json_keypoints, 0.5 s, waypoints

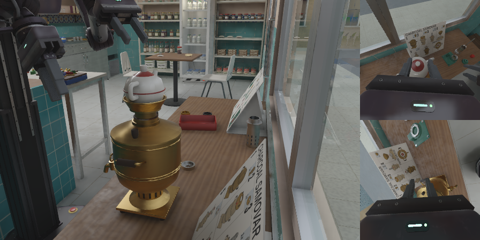R 515 -297 383, 49 -11 -87, -84 21 -50, 28. L 577 -94 482, 70 -28 -66, -38 -93 0, 42. Base. Camera 975 -694 522, -39 85 -34, 91 42 0
{"right": {"points": [456.5, -283.3, 486.6, 535.3, -302.1, 394.8, 494.7, -292.0, 370.6]}, "left": {"points": [493.1, -60.1, 560.6, 565.4, -122.6, 481.8, 588.6, -65.6, 481.8]}, "base": [0.0, 0.0, 0.000]}

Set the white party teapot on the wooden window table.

{"right": {"points": [456.8, -283.4, 486.5, 535.5, -302.1, 394.8, 494.9, -292.1, 370.6]}, "left": {"points": [515.0, -62.1, 508.4, 587.3, -124.6, 429.5, 610.4, -67.6, 429.6]}}
